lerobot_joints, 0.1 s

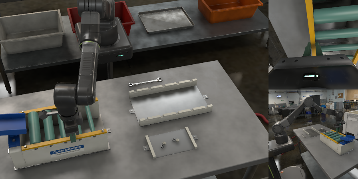R joints 17 63 43 0 73 -107, 706 -263 122, 0 0 -100, -100 0 0, 15. Torso joints 526. Base. Camera 1532 -277 1167, -68 21 -70, 28 96 2
{"j1.pos": 16.8, "j2.pos": 63.0, "j3.pos": 43.4, "j4.pos": 0.0, "j5.pos": 73.5, "j6.pos": -106.7, "grip.pos": 13, "t1.pos": 526.1, "forward.pos": 0.0, "left.pos": 0.0, "turn_left.pos": 0.0}

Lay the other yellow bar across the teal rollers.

{"j1.pos": 16.8, "j2.pos": 63.0, "j3.pos": 43.4, "j4.pos": 0.0, "j5.pos": 73.6, "j6.pos": -106.6, "grip.pos": 24, "t1.pos": 526.0, "forward.pos": 0.1, "left.pos": -0.2, "turn_left.pos": 0.0}
